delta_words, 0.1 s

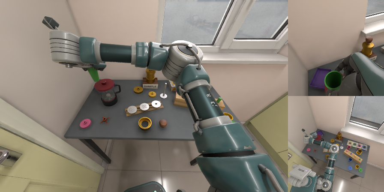R -258 224 439, -55 73 40, 60 1 80, 27, tips 15 17 125, 15 76 126, 7 44 69, -10 41 61, -21 40 55. Base. Head -13 44. Camera 518, 0 70 72, 100 0 0

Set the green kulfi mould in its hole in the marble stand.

R right 56 up 6 away 19 cw 2 close 15t500503500i500497500m500500502r500500501l500500500 B500500500
